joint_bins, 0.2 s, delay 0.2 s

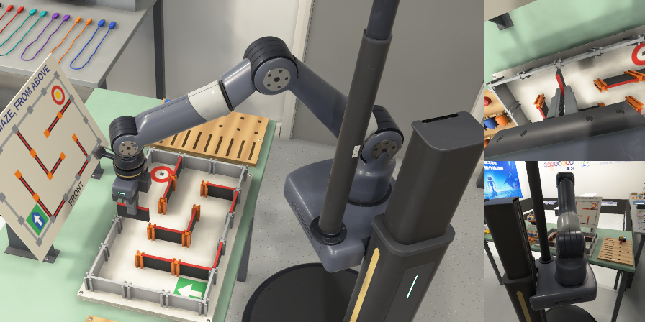R joints -84 56 55 0 69 26, 125 586 100, 0 0 -100, 85 -53 0, 5. Torso joints 507. Base. Camera -840 743 1168, 67 -30 -68, -35 -94 7

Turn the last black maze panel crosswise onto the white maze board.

128 131 129 128 124 128 1 128 128 128 128
